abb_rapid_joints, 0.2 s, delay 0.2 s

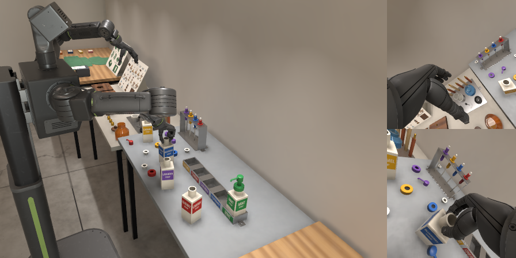R joints 97 36 -124 116 38 -56 95, 497 -96 132, 0 0 -100, 98 17 0, 23, tips 13 18 104, 20 54 105, 5 54 105, -8 34 52, -17 33 47. L joints 149 69 -129 117 89 -71 45, 482 303 415, 0 0 -100, -100 0 0, 81, tips 13 10 103, 18 -89 104, 3 -90 105, -11 -90 102, -24 -88 86. Torso joints 759. Base. Camera -93 -1189 829, 50 74 -45, 84 -55 4
T_ROB_R: MoveAbsJ [97.0,35.9,-123.9,116.3,37.7,-55.7,94.8], vmax, fine, tool0;
T_ROB_R: g_MoveTo 23.1;
T_ROB_R: Set_thumb [12.6,18.0,104.1];
T_ROB_R: Set_index [19.9,53.9,105.1];
T_ROB_R: Set_middle [5.4,53.6,104.5];
T_ROB_R: Set_ring [-8.3,33.6,51.9];
T_ROB_R: Set_little [-17.2,32.9,47.1];
T_ROB_L: MoveAbsJ [149.2,69.2,-128.7,116.8,89.0,-70.7,45.2], vmax, fine, tool0;
T_ROB_L: g_MoveTo 80.6;
T_ROB_L: Set_thumb [12.6,10.4,103.3];
T_ROB_L: Set_index [17.7,-89.0,104.2];
T_ROB_L: Set_middle [3.4,-89.5,105.2];
T_ROB_L: Set_ring [-10.5,-90.1,102.1];
T_ROB_L: Set_little [-23.7,-87.9,85.7];
Set_torso [759.0];
Set_base [0.0,0.0,0.0];

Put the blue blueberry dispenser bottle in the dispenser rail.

T_ROB_R: MoveAbsJ [103.8,40.5,-125.2,119.2,43.4,-54.0,90.3], vmax, fine, tool0;
T_ROB_R: g_MoveTo 8.3;
T_ROB_R: Set_thumb [13.6,33.5,100.7];
T_ROB_R: Set_index [18.8,47.0,103.2];
T_ROB_R: Set_middle [5.2,46.6,101.9];
T_ROB_R: Set_ring [-8.3,33.5,49.1];
T_ROB_R: Set_little [-17.4,32.9,44.5];
T_ROB_L: MoveAbsJ [149.3,69.2,-128.6,116.9,89.0,-70.8,45.3], vmax, fine, tool0;
